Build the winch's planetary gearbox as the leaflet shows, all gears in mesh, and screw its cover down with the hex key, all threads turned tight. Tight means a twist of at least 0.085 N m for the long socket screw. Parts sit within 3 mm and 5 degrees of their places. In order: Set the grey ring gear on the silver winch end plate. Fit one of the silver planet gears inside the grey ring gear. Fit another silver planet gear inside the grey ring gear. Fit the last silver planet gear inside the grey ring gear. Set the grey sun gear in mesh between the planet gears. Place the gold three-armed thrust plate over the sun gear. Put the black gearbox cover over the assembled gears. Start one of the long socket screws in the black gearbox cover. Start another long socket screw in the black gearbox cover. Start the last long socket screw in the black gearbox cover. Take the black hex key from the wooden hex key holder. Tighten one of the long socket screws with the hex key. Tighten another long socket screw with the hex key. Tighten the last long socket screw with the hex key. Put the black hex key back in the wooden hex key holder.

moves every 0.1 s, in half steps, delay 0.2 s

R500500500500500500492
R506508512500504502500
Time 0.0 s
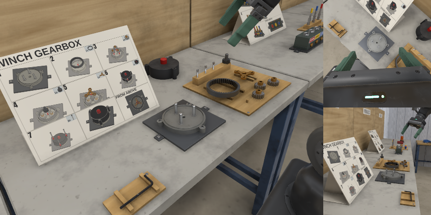C533 R536547399442581512504488599110e594478304

R514522530498512506479
R524536552498520510500
R535546568498526514467
R541552574498530514500
R543556576498534514487
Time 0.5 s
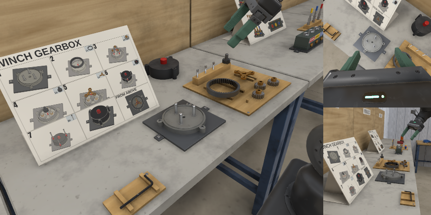C533 R543556411438576521521490597076e588476311

R543554578498536512500
R543554578500536510487
R543556578500538508500
R545556576498540508486
R545554576498540506500
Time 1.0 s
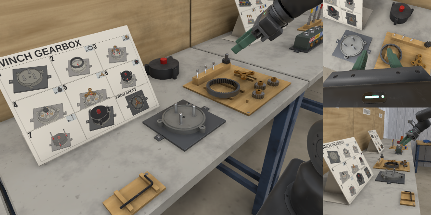C533 R555571432441569541553496584040e582474331

R545554578498542504492
R541560570498540504500
R535570558500532502500
R524568538500522500500
R510558514
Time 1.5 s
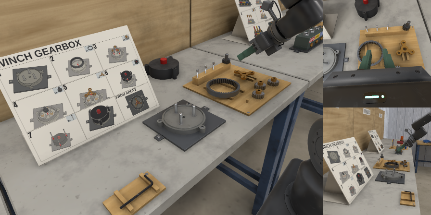C533 R566589451455568557579500562028e583476354

R500536500
R498514498
hold
hold
hold
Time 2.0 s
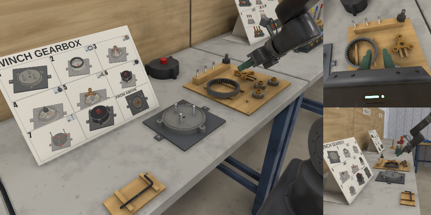C533 R567595452456568558580500560028e584479363

hold
hold
R498498496
hold
R498498498
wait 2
R488514508
R476528520
R470538526
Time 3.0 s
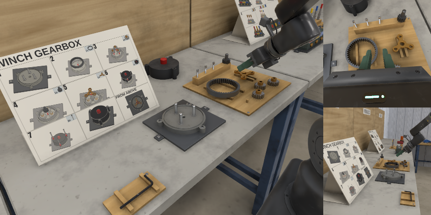C533 R567595452456568559580500560028e583479364

R470542524
R480540518
R490538508
R496534500
R498528498
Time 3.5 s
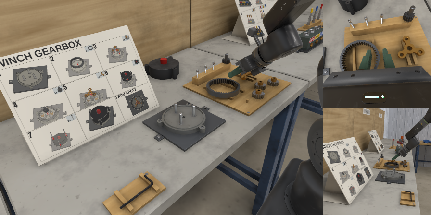C533 R560606458456568558580500560028e582485378

R500516498
hold
hold
R500498496500500502472
hold
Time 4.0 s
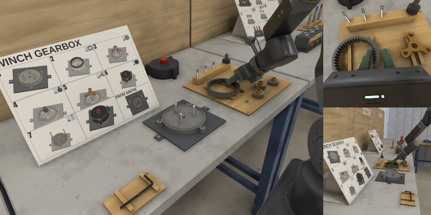C533 R560612459456568558580500560028e583487382

hold
hold
hold
hold
hold
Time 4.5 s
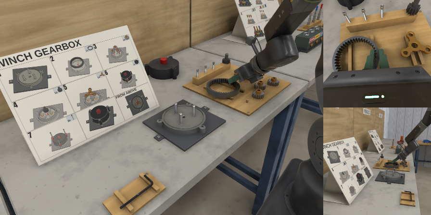C533 R560612458456568558580501560011e583487382

hold
R498472498
R498444498
R492432490500498500500
R482438482500494500500
R462460466500488502500
R442482451500482502500
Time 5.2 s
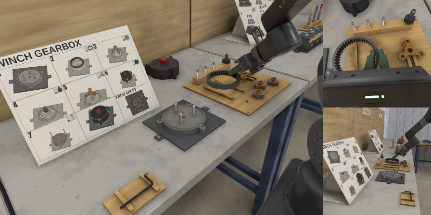C533 R558599457455568557579500562011e581481370

R427492439500478502500
R417494429500474502500
R413494425500472502500
R413494425498472502500
R415492425498472502500
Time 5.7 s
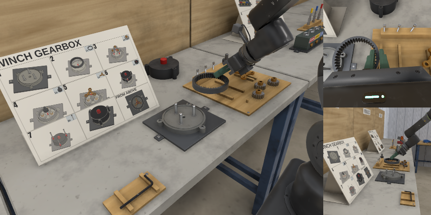C533 R538597440444568547564499577011e576478361

R417494427498472502500
R423494433498474502500
R435498443498478502500
R458514460500486502500
R478532478500492502500
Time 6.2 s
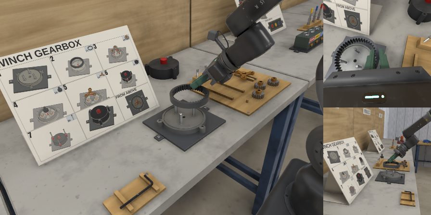C533 R515597421434568531542500591011e571477355

R492544492498496502500
R500546498
R502528498
hold
R502498496
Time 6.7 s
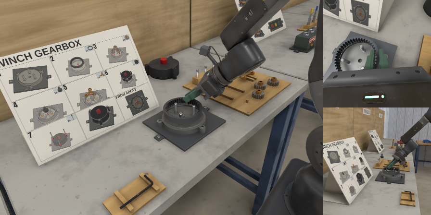C533 R513607420433568529540500592011e567481365

hold
hold
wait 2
R502498498498500502500
hold
hold
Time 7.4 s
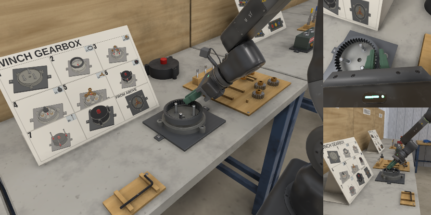C533 R513607420433568529540500592011e567481366

hold
R500502496
R502508496498498500500
R502512498
R500512498
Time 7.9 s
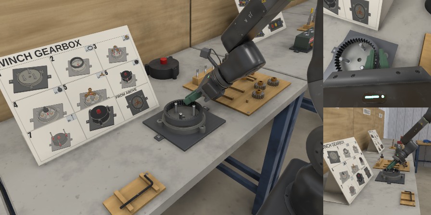C533 R513608419433568528539501592011e566481367

R500506498
R502500498
hold
hold
R500500498500500500510
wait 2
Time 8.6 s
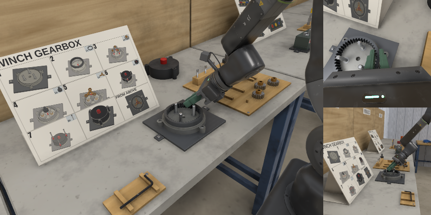C533 R513610420432568528539501592011e566482370

hold
hold
hold
R500474498
R502448498
R512434500500504500500
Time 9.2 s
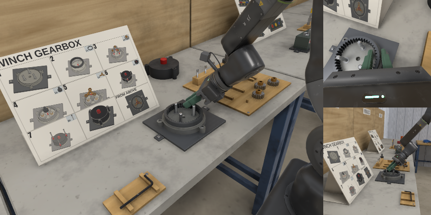C533 R513608420432568528539501592021e566481367

R524438504500506500503
R546460510500512500500
R568484515500518498505
R586496519500522498500
R596500523500526500503
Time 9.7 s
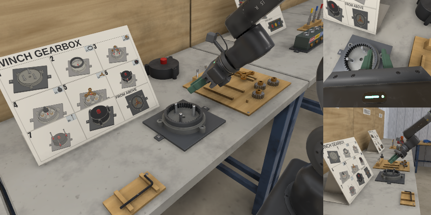C533 R521596421435568532545501589026e574476352

R602504523500528498500
R604504523500528498500
R604504523500528498500
R604504523500528498505
R604504523500526498500
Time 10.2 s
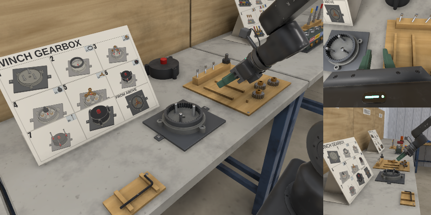C533 R549596427445569547566501575029e581475349

R602504521500526498500
R592512519502526498500
R576522517502522498500
R550536512500514498500
R524542506500506498503
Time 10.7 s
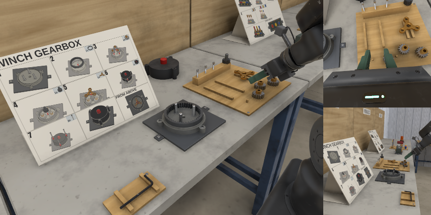C533 R576598432458569559582500557034e587476353

R508526502
R500508500
hold
hold
hold
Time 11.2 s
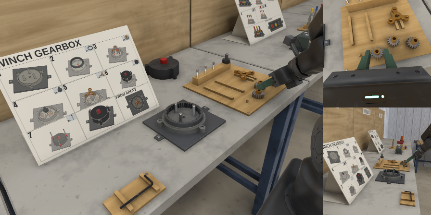C533 R581605434462569561584500554037e590478361

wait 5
R488510512
R480520524
R484528520
R494528506
R498518500
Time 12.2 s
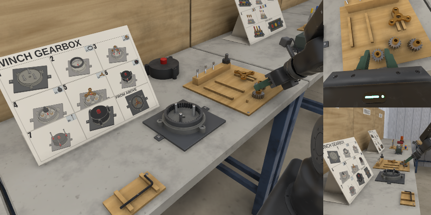C533 R578608437462569561584500554037e591481367

R500506498500500502500
hold
R500498498500500500463
R498498498
hold
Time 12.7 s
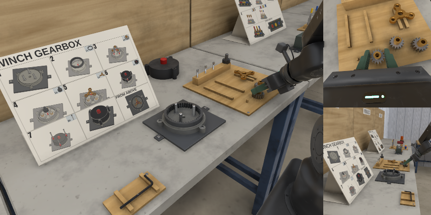C533 R578612438461569561584500554037e592482371

hold
hold
hold
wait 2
R498474498
R498446498
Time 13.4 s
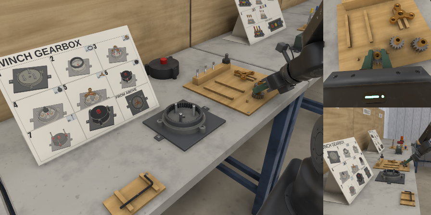C533 R578611438461569561584500554019e592482371

R494432496
R486432494500496500500
R464450488500490500500
R440472481500482500500
R418488473500476500500
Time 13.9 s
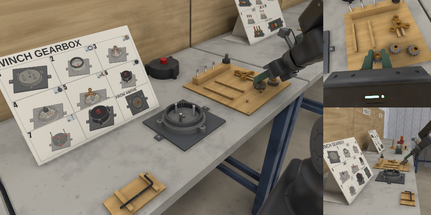C533 R576597437460569560583500556019e585476352

R404492467500472500500
R398494465500470500500
R396494463500468502500
R396494463500468502500
R398494465500468502500
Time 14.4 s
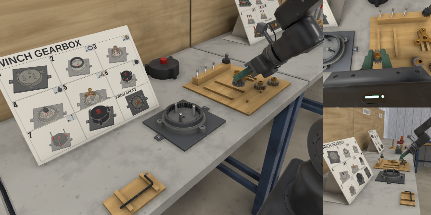C533 R551594429447570548567500574019e580475348

R398494465500468502500
R398494463500468500500
R400494463500468500500
R402494465500470502500
R410496467500472502500
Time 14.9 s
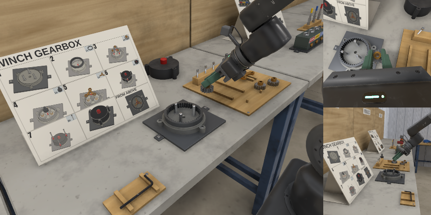C533 R523593420435570530542500591019e574476349

R424500471500476502500
R448514480500484502500
R472524490500490502500
R490518496500496500500
R498506498
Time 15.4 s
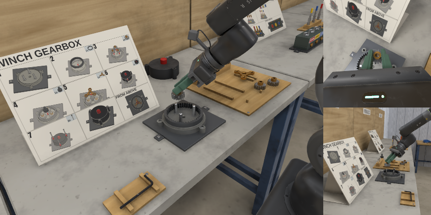C533 R502596413430569515522501598019e567478355

hold
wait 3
R502498498
R504498498
hold
hold
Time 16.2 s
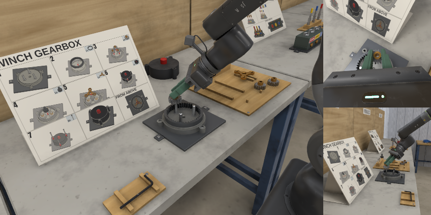C533 R502596413430569515522501598019e567478355

hold
R500502498500498502500
R500508498502496502500
R500510500
R502512500
R502518500
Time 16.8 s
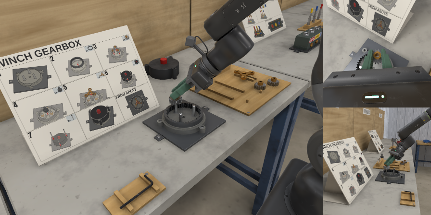C533 R502598413429569514520500598019e566478357

R500526500
R500526500
R500520500500500500500
R500520500
R500518500
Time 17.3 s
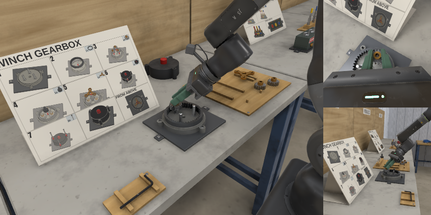C533 R502604413429569515520500598019e563481363

R500512500
hold
hold
R500500500500500500510
hold
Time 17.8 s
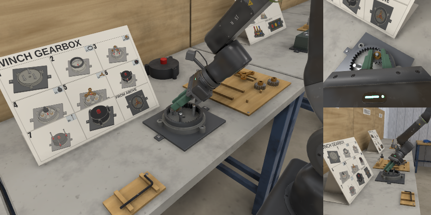C533 R502607413429569514520501598019e562482366

hold
hold
hold
R500498498
hold
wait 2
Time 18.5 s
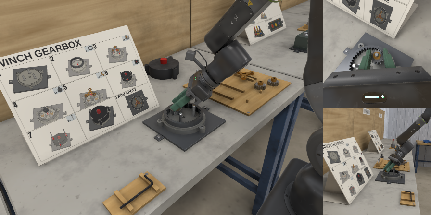C533 R502607413429569514520500598029e562482366

R502472498
R506448500
R522444508500506500500
R544456518500512500500
R568476529500518500500
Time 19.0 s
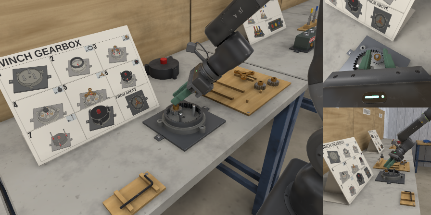C533 R504599414429569515522501598029e566479358

R586494539500522500503
R596502545500526500500
R602504545502528500500
R604504545502528500500
R604502547500528498500
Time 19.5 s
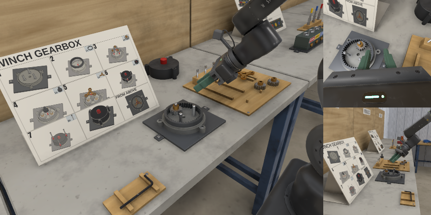C533 R531596425434568532544500590032e575477355

R604504547500528498500
R604504545500526500500
R604504545500526500503
R604502547502528498500
R604502547502528498500
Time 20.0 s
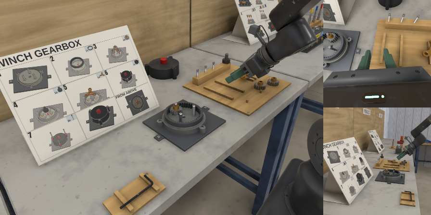C533 R557597437443568546563501577032e583477359

R604504545500528500500
R596510541500526500500
R580518535500522498500
R552534524500514498500
R526544512502508498500
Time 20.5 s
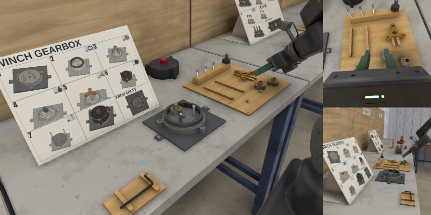C533 R586600449457568559581501559035e591480365

R510530504
R500508498500502500500
hold
hold
R500500500
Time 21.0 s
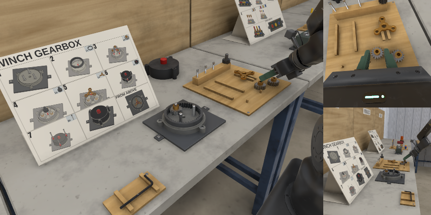C533 R588605450458568560582500557035e594483372

hold
hold
R498498500
hold
hold
R498500498
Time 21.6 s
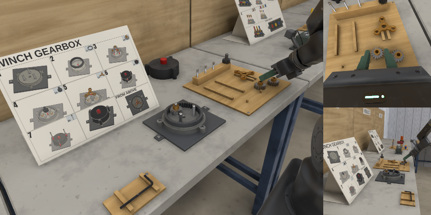C533 R588605450458568560582500557035e594483372

hold
R494506504
R484514516
R482524520
R488530510
R496522500
R500510498
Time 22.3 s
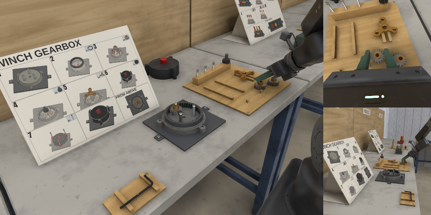C533 R585610453458568560582500557035e595486378

R500500498
hold
R498500498500498500465
hold
hold
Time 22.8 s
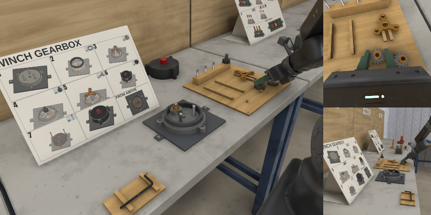C533 R585612453458568560582500557035e595486379

hold
hold
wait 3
R500470498
R498442498
R492428494
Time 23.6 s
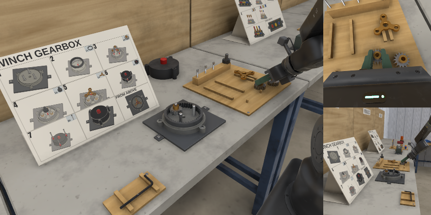C533 R585610453458568559582501557019e595485377

R484432488502496500500
R464452474502490500500
R442476461500484500500
R424490447500480500500
R413494439500476500500
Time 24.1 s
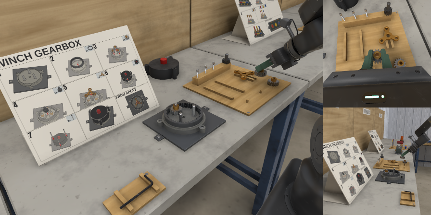C533 R579596449455568558579500562019e588479362

R407494435500474500500
R407496433500474500500
R407496433500474502500
R407496435500474502500
R407496435500474500500
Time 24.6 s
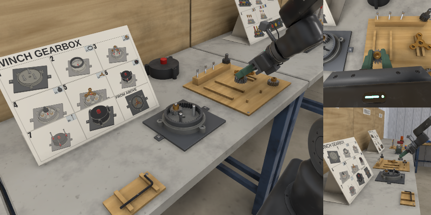C533 R555594433444568546563499578019e581476352

R407496433498474500500
R409496433498474500500
R409496433500474500500
R409496435500474502500
R411494437500476502500
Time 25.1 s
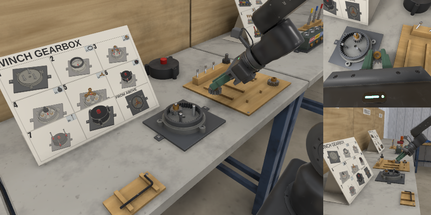C533 R529594415435569531543500590019e577475345

R417496441500478502500
R430500447500480500500
R452514464500486500500
R472524480500492502500
R488518492498496502500
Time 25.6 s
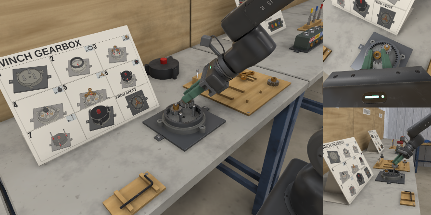C533 R508594400430569517523500597019e573475344

hold
R502500500
hold
hold
R502502500
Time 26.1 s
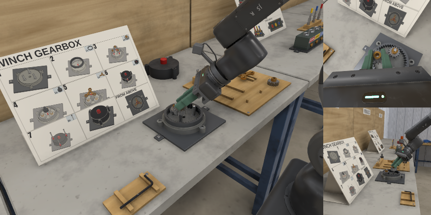C533 R505597398429568515521501598019e571476347

R502506500502500500500
R502510500
R502514500
R500520500
R500524500
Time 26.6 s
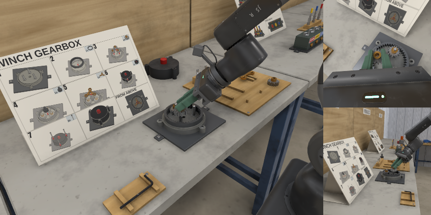C533 R505599398429568515521500598019e569476350

R502522498
R502520500
R500520500
R500520500
R502512498
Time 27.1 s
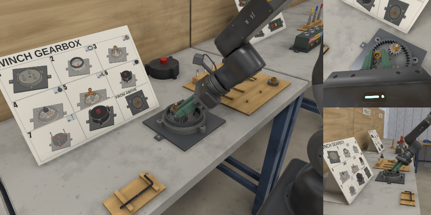C533 R505605398429568515521500598019e565479358

hold
hold
R500500500500500498510
hold
R500500500500500500500
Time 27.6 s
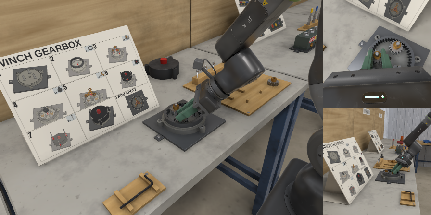C533 R505607398428568515521500598019e564479359

hold
R502500498
hold
hold
R502476498
R504450500
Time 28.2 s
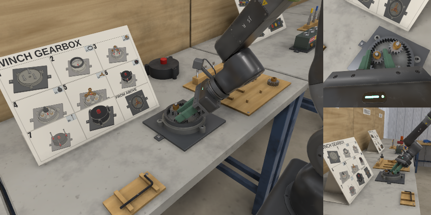C533 R505607398429568515521500598029e564479360

R518442508500504500500
R534452520500510500500
R556474535500516500500
R574492545500522500500
R584500553500526500500
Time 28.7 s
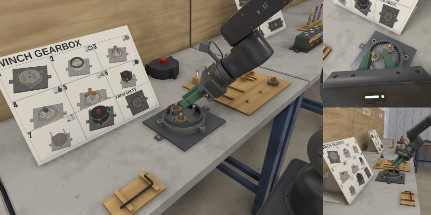C533 R515596404430568521530500596029e574475346

R591502557502528500503
R593504559502528498500
R593504557500528498500
R593502557500528500500
R595502557502528500500
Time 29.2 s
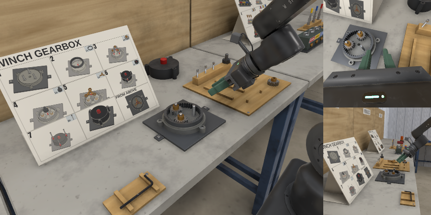C533 R541596419438568539553500585032e579475347

R595502559502528498500
R595502559500528498500
R595502557500528500500
R595502557502528500503
R595502557502528498500
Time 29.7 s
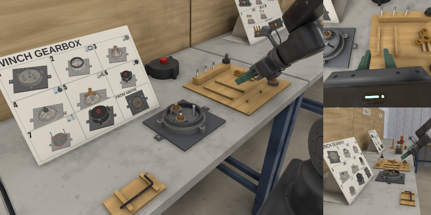C533 R564596433448568552571500570032e584476354

R595502557500528498500
R595502557500528500500
R595504555502528500500
R584510549500526498500
R570520541500520498500
